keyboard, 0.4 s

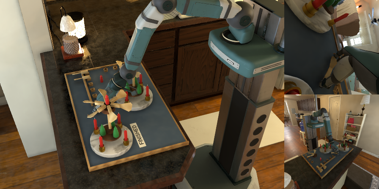R -206 1064 1171, -26 91 33, -76 2 -65, 58, tips 15 -3 124, 15 96 126, 7 45 63. Base. Camera 2008, -1 65 76, 100 1 0

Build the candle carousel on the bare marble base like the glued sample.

> z3 thumb 0 -4 0 index 0 3 0 middle 0 -1 2
